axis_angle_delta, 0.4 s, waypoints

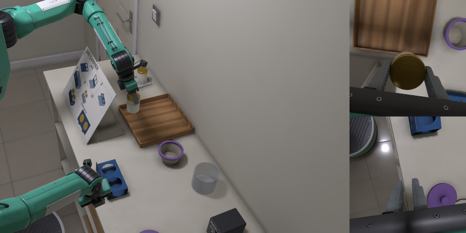R 564 -135 180, 5 29 -96, 81 55 21, 16. L 559 384 254, 22 15 -96, 56 -83 0, 58. Base. Camera 844 -870 1318, -5 74 -67, 98 16 10

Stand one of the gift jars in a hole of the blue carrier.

right position: 0.0 -0.1 0.0; rotation: 0.98 0.02 -0.20 0.1
left position: -0.1 -16.2 -2.4; rotation: -0.74 -0.05 -0.67 0.2; gripper: 4.8
base: 0.0 0.0 0.0
